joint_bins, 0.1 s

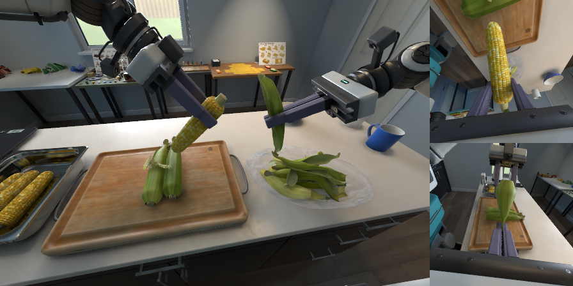R joints 85 84 -70 110 144 -64 -55, 422 -209 260, 20 87 -46, 97 -22 -1, 2. L joints 129 19 -115 83 -21 61 124, 450 -68 276, -10 -62 -77, 98 -18 1, 46. Torso joints 391. Base. Head -12 41. Camera 153 -17 453, 74 -16 -66, -21 -98 0

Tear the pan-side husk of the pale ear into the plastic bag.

131 128 130 128 125 124 135 0 131 122 126 124 125 134 130 73 128 128 128 128 128 128
